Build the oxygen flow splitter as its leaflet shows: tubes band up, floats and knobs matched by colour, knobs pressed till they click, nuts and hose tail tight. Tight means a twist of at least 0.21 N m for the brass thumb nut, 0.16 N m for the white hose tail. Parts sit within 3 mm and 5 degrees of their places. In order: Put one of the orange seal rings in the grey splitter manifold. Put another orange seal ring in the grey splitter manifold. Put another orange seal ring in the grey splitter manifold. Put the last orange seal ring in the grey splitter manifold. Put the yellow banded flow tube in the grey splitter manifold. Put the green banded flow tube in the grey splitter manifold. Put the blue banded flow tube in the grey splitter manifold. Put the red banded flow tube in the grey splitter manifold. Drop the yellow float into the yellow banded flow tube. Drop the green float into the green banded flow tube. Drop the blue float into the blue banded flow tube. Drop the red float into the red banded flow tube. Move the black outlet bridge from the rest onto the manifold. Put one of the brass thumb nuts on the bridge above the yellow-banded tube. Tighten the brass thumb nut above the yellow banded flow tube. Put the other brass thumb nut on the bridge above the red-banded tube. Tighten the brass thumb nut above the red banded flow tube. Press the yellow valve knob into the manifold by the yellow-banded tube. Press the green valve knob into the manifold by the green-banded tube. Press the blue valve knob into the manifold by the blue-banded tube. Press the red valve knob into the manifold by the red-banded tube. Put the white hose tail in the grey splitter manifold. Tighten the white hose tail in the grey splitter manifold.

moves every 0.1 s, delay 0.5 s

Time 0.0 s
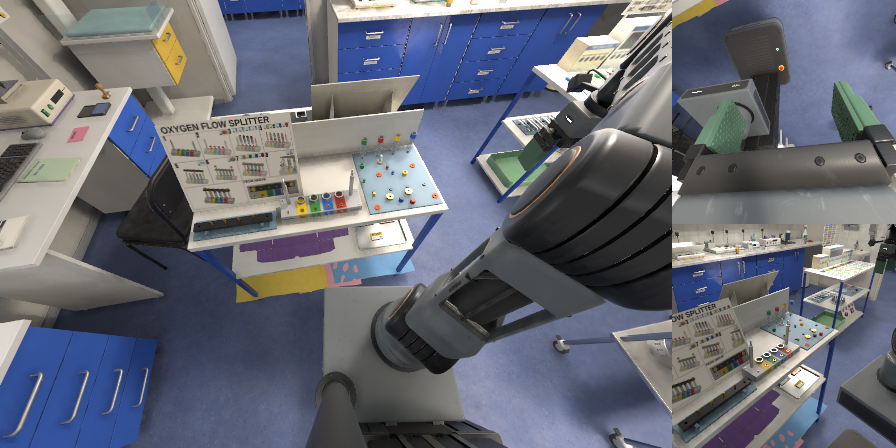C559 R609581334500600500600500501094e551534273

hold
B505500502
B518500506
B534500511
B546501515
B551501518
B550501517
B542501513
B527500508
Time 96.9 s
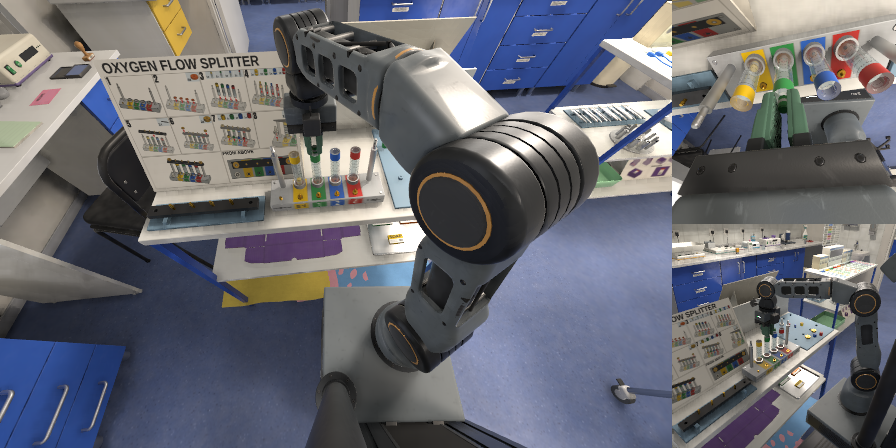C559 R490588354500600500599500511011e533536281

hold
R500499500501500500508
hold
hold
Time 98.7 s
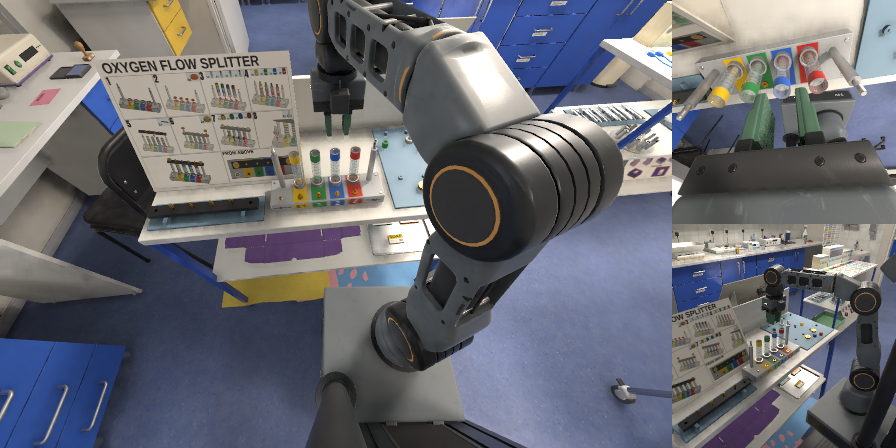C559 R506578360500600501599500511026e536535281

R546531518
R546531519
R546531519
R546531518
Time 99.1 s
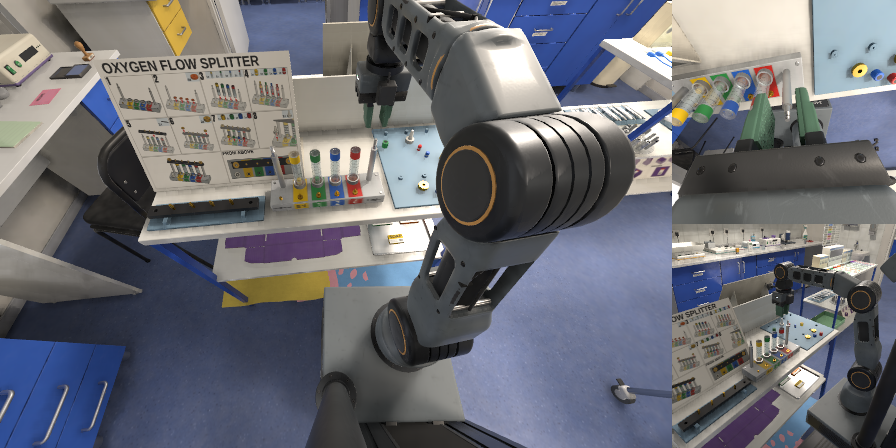C559 R527581368499600501599500511026e540536284

R544532518
R540531516
R534528514
R524522510500500499500
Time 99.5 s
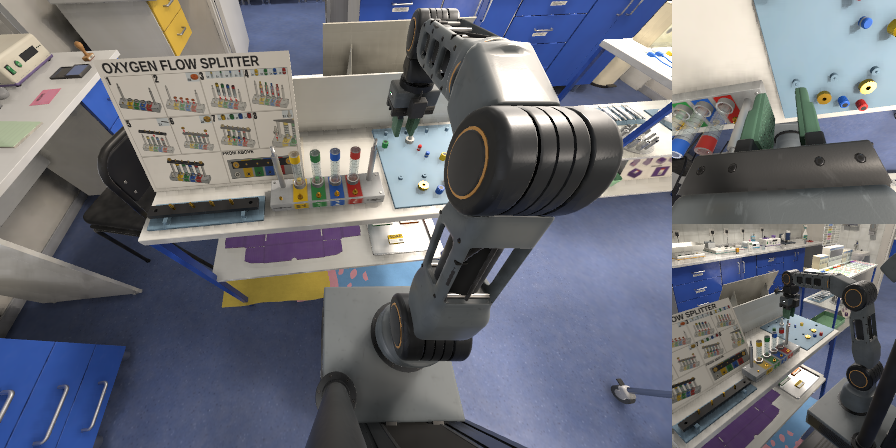C559 R547593376499600501599500511026e544538291

R514517506
R506510503
hold
hold
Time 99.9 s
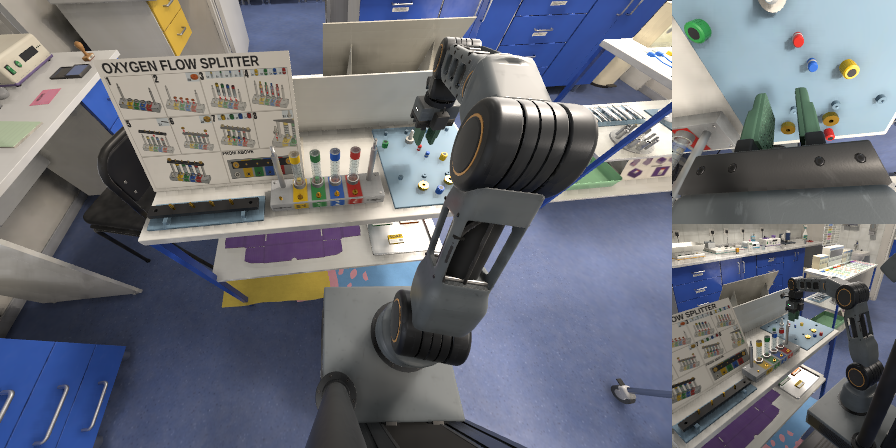C559 R566606383499600501599500511026e549542300

hold
R499506499
R499512498499500500500
R500514498
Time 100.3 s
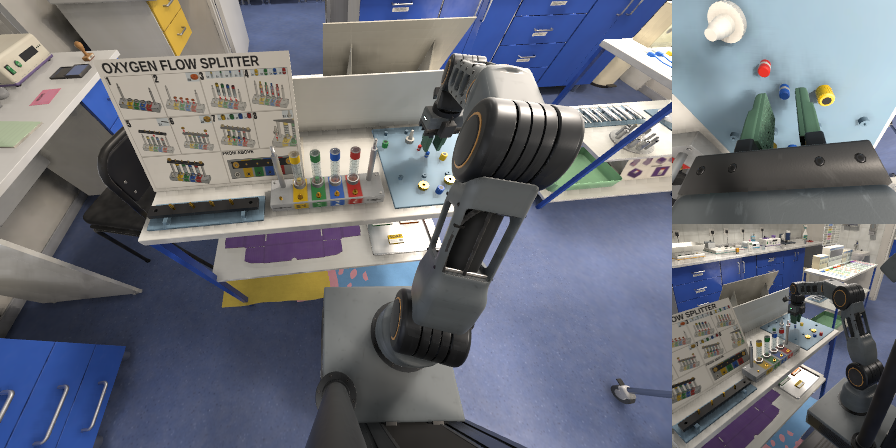C559 R573613386500600501599500511026e552545305

R500512499
R500507500
hold
hold
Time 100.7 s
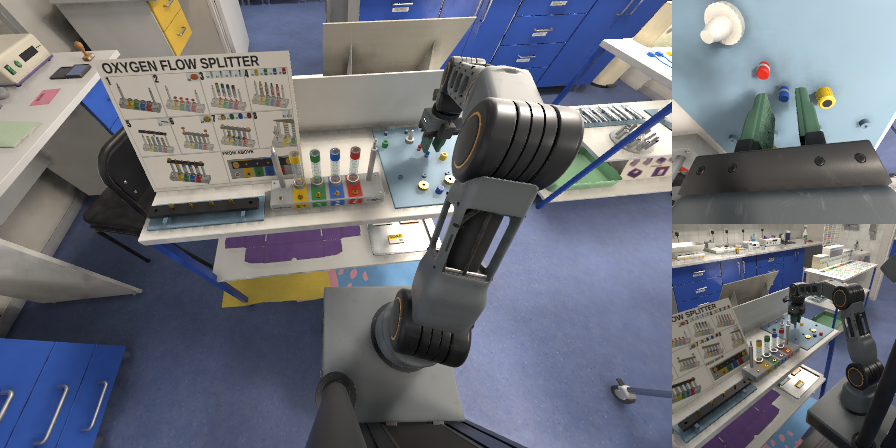C559 R573615386500600501599500511026e552545305

R500499500500500500483
hold
hold
hold
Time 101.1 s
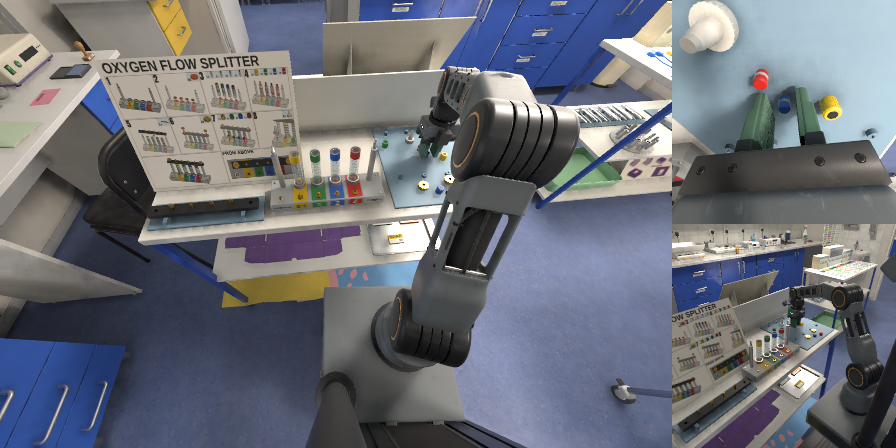C559 R573619385500600500599500511026e553546306

hold
hold
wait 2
R500492500500500500497
R498482499
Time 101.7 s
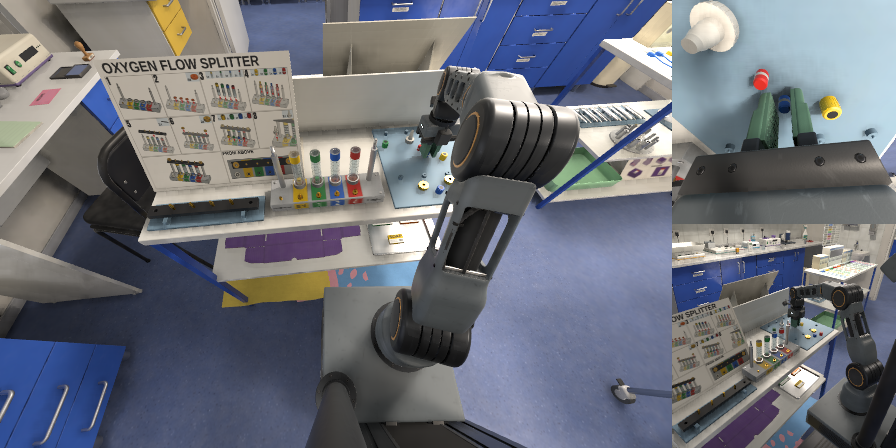C559 R573619385500600500599500511011e553546306

R490472495
R480467491
R471463488
R466462486
R464462484
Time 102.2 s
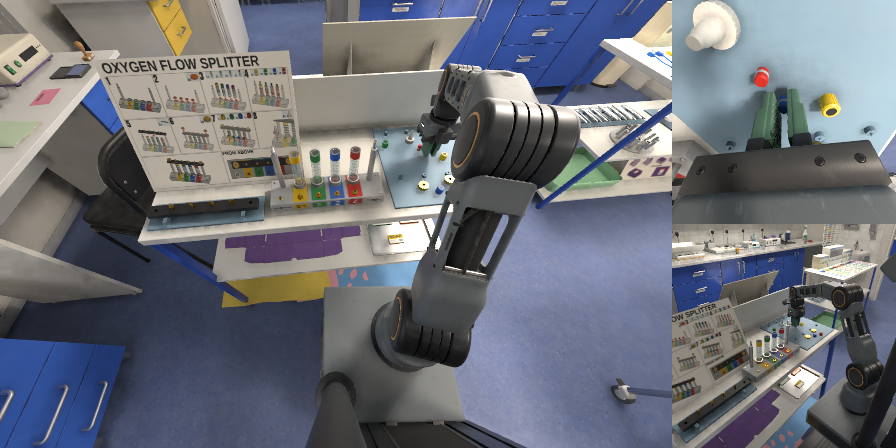C559 R573617385500600500599500511011e553546306

R463463484
R462465484500500501500
R460468483
R458472481
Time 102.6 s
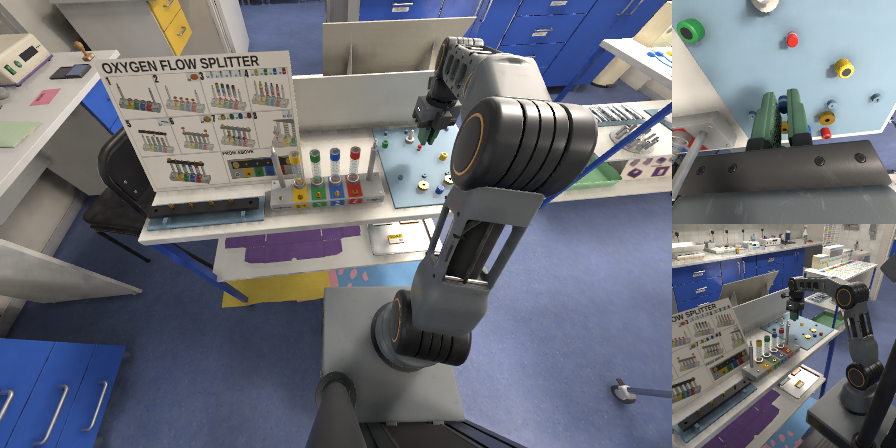C559 R561600381501600500599499511011e548541297

R455478480
R453485480
R451492479
R450499479
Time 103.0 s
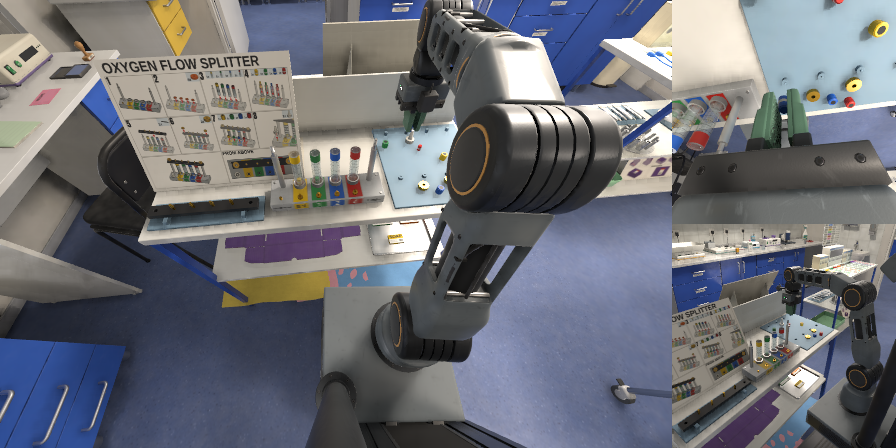C559 R545585374500600501599500511011e543537289

R451504479
R455508481
R461510483
R472511489
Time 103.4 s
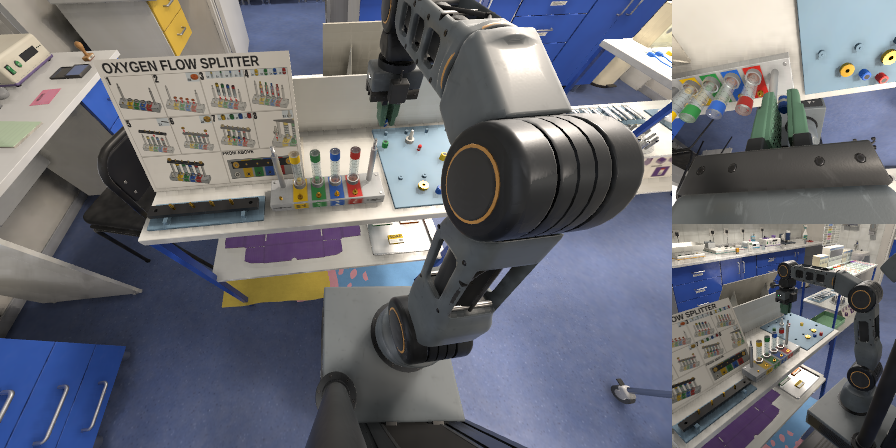C559 R528579366500600501599500511011e540536283

R484510493
R493506497
hold
hold
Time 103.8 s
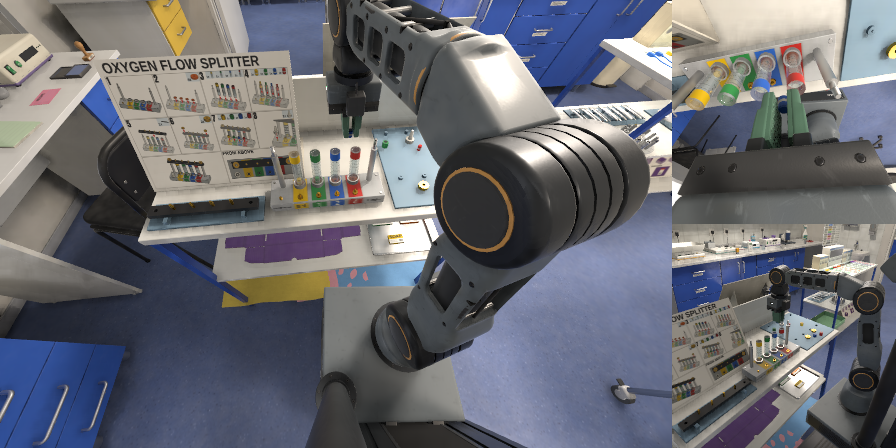C559 R508580358500600501599500511011e538535279

hold
R500506500
R501511500
R501511500
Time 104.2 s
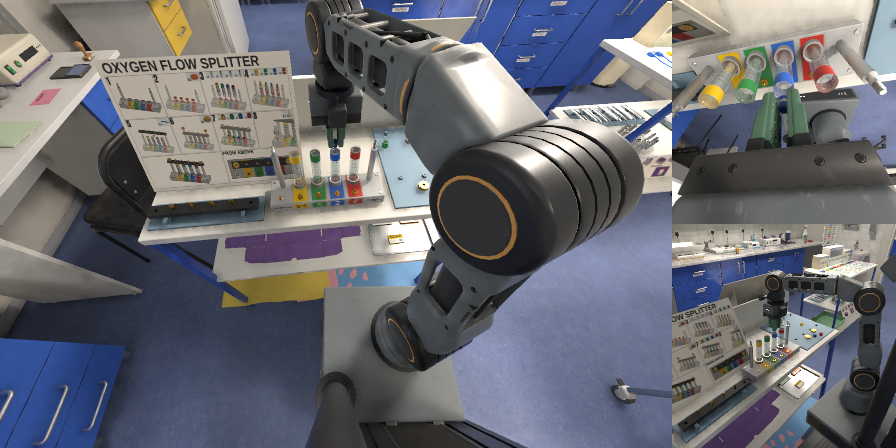C559 R502584355500600500599500511011e537535278

R500508500
R500507500
R500507500
hold
R500501500
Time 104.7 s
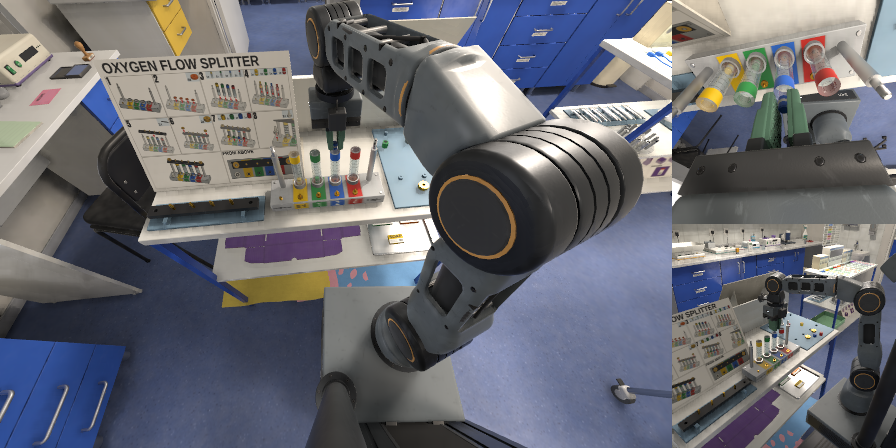C559 R502587355500600500599500511011e537535278

hold
hold
R500500500500500500508
hold
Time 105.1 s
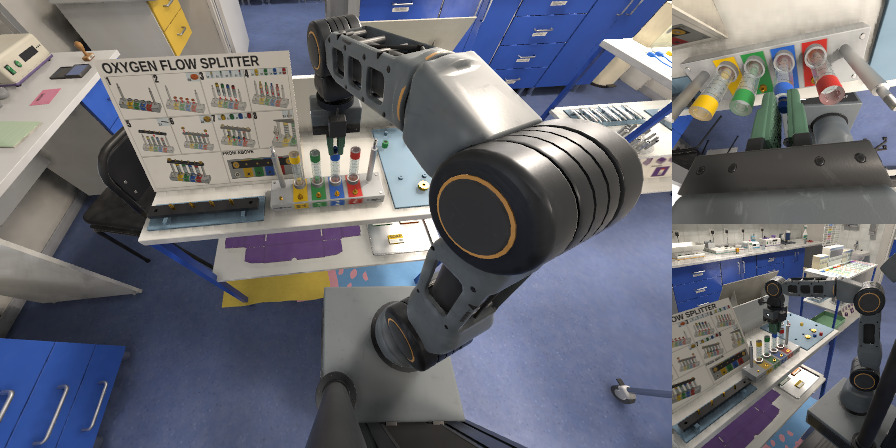C559 R502589355500600500599500511011e537535278

hold
hold
hold
hold
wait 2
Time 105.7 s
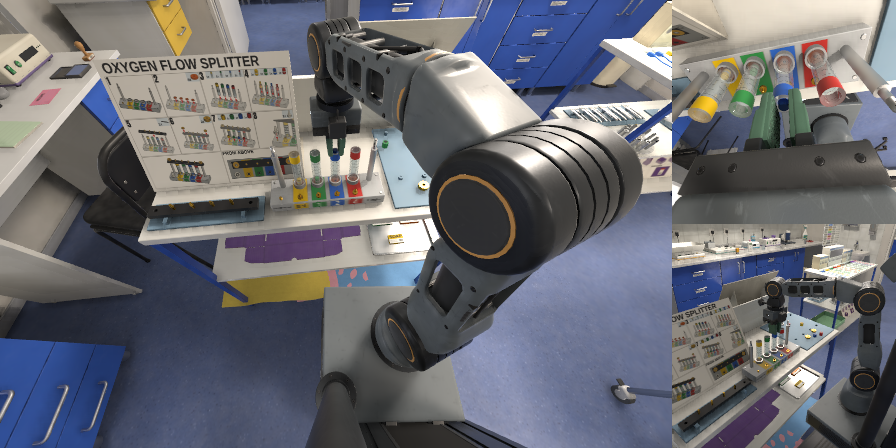C559 R502590355500600500599500511019e537535278

R503491502
R508482505500500500507
R520476511
R531475518
R539479523
R542488524
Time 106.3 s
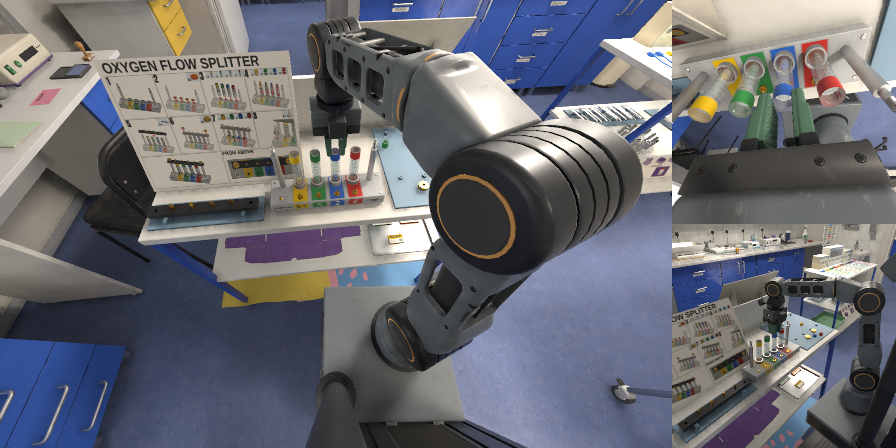C559 R502588356500600500599500511019e537535278

R543500525
R543511525
R542521524
R540526523
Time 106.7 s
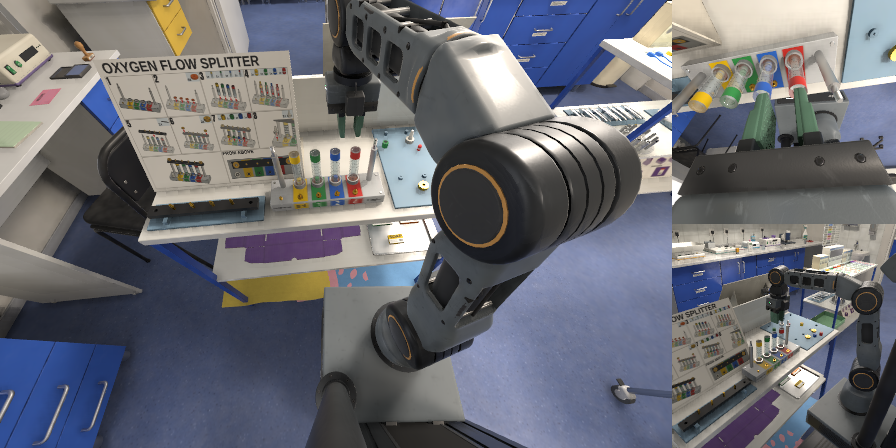C559 R514578362499600500599501511026e538535281

R538529522
R537530522
R537531521
R536531521
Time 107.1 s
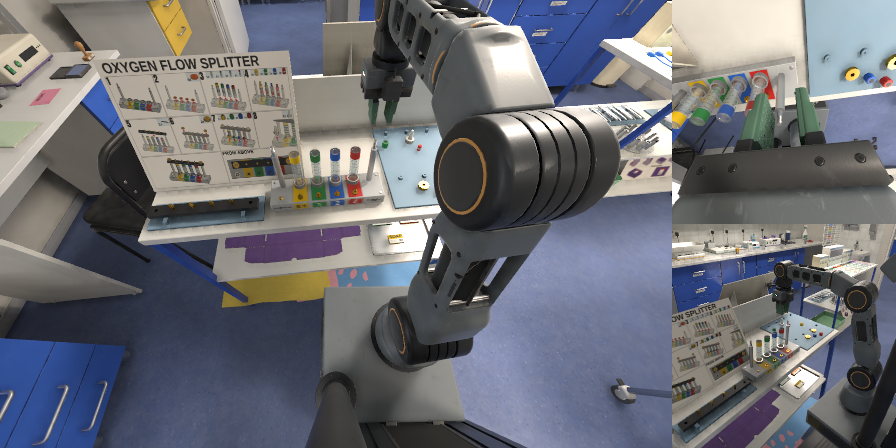C559 R530580371499600500599501511026e540536286

R536531521
R534531520
R530529518
R525526515501500499500
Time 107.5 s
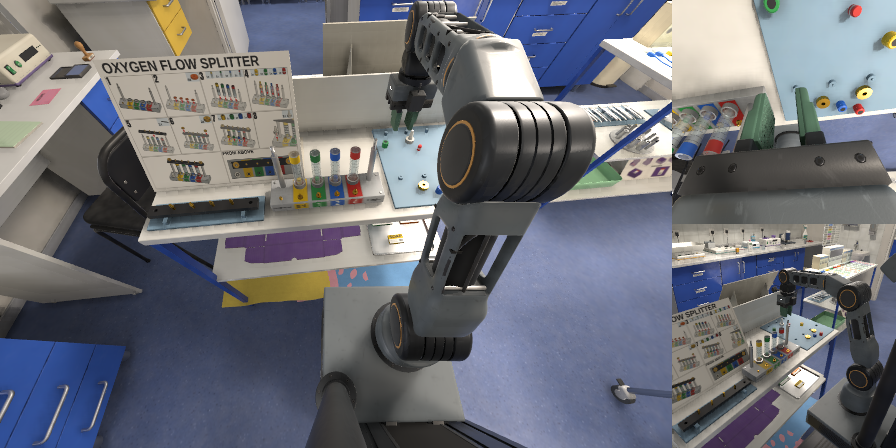C559 R546592381499600500599501511026e543539295

R517521510
R510515506
R504507503
R501503501
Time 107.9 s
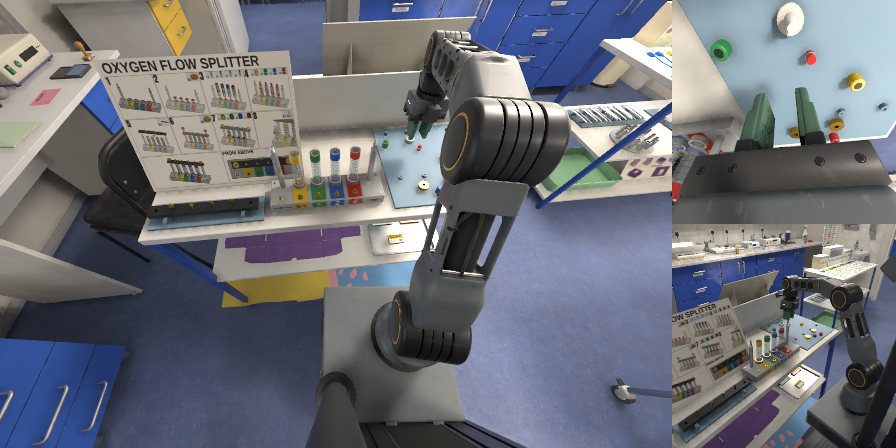C559 R561605389499600500599501511026e548545305

hold
hold
R500506500
R501512500
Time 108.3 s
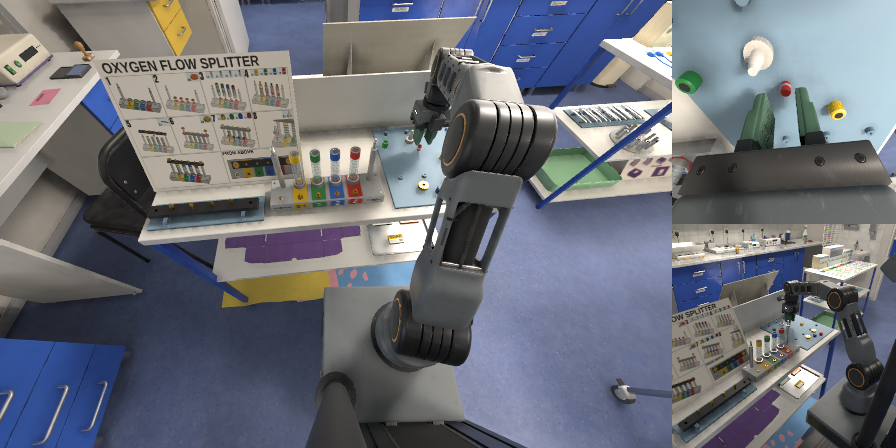C559 R568613393500600500599500511026e551549310

R501514501
R500510501
R500506500
hold
hold
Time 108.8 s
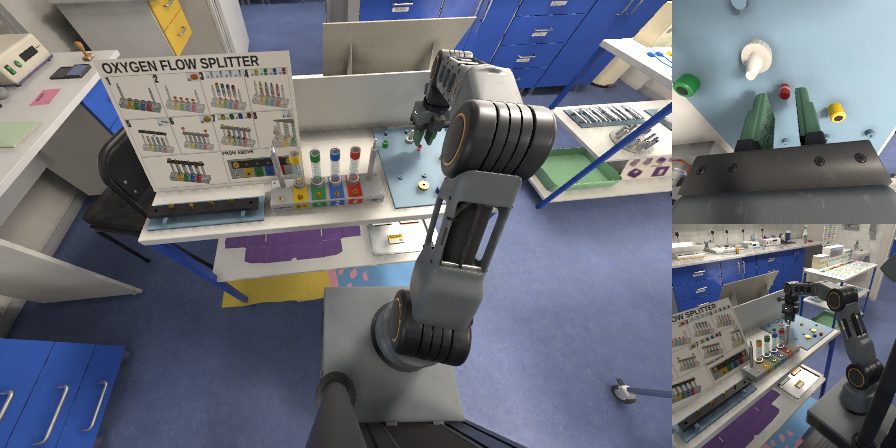C559 R568614393500600501599500511026e551549311

R500500500499500500483
hold
hold
hold
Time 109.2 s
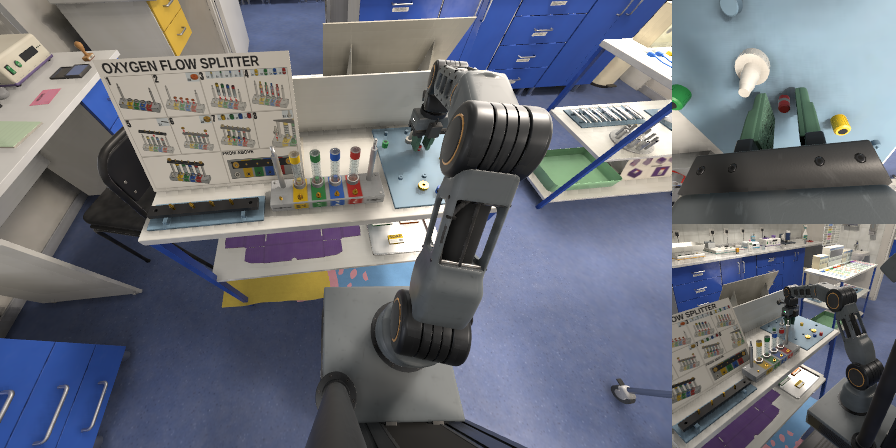C559 R568619393500600501599500511026e552550312

hold
hold
hold
hold
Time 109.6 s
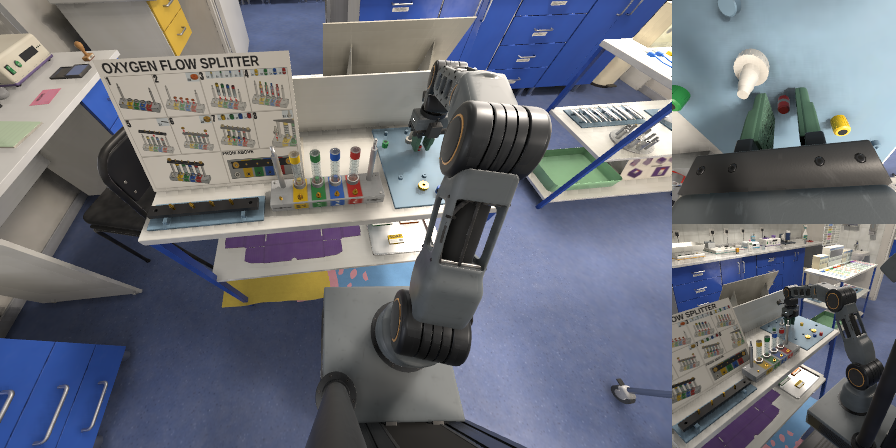C559 R568619393500600500599500511026e552550312

R500500500500500500497
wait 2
R500491500
R498481499
R493469495
R487461491
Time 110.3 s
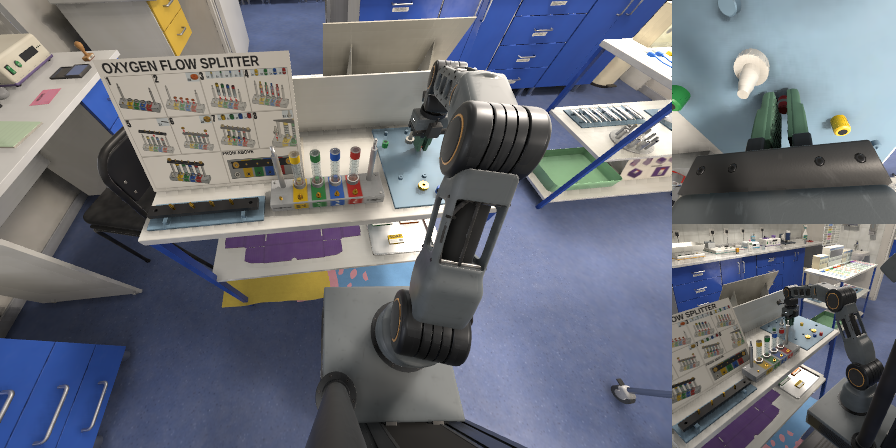C559 R568619393500600500599500511011e552550312

R478458485
R471460480
R465464477
R463468475
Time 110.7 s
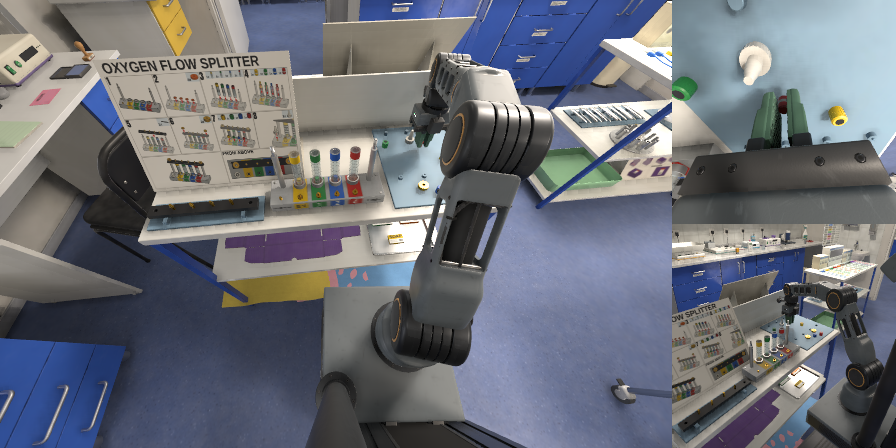C559 R567612392500600500599500511010e551548310

R462470474
R461471473500500501500
R460473472
R459477472
